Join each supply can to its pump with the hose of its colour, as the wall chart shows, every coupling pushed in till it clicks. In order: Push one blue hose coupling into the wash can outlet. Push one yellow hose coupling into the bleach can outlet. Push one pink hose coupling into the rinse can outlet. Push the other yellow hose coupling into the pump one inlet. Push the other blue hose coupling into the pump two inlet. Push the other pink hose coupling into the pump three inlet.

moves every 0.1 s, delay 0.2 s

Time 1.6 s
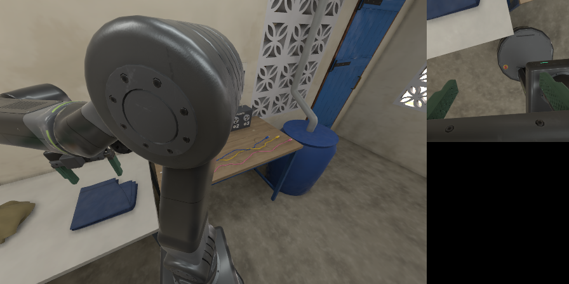C537 R413587320500600500597500525110e495510282

hold
R501500500 B500498501
B501492504
B503484508
B505476512
B506469515
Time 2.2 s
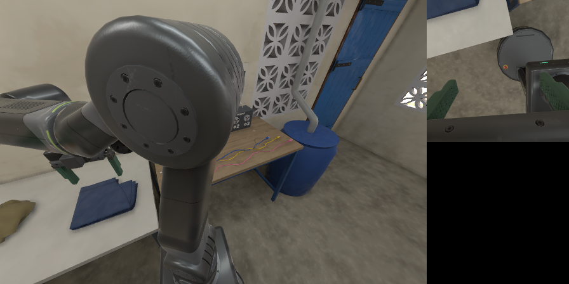C537 R414588320500600500597500525110e495510282

B507462519
B508455522
B509450525
B511445527
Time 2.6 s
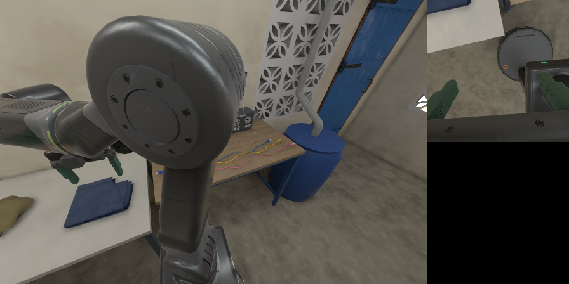C537 R414588320500600500597500525110e494510281

B512440530
B513437532
B513434533
R500500501 B514432533
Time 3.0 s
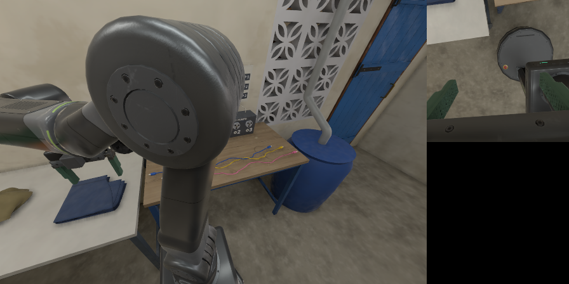C537 R414588320500600500597500525110e493510280

B514431534
B514432534
B513433534
B513434533
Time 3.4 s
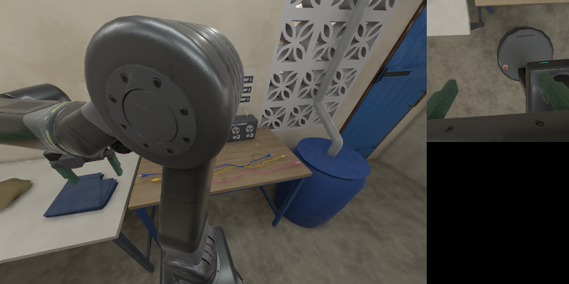C537 R413588320500600500597500525110e492510280

B513437531
B512440529
B511445527
B509450525
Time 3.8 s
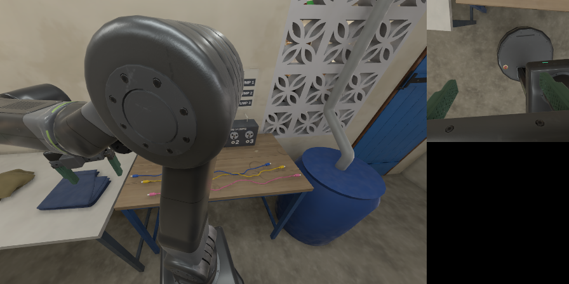C537 R413587320500600500597500525110e492510280

B508456522
B507462519
B506469516
B504477512
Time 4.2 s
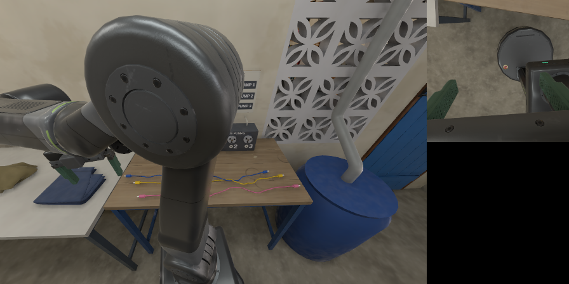C537 R413587320500600500597500525110e493510281

B503485508
B501492504
hold
hold
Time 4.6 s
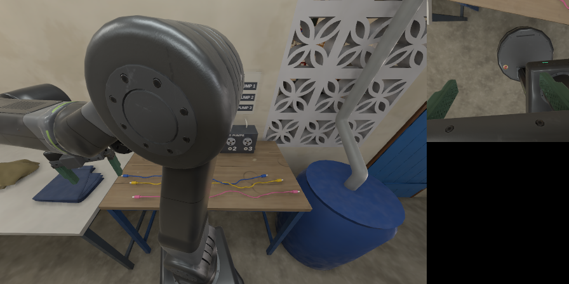C537 R413587320500600500597500525110e495510281

hold
hold
hold
hold
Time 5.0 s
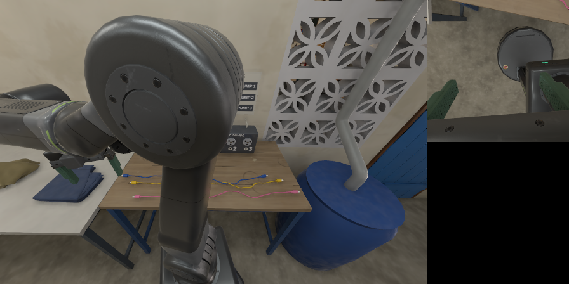C537 R413588320500600500597500525110e495510282

R501503500e500503500
R501508500e500509500
R500514500e500515500
R500518501e500519500
R500523501e499521500
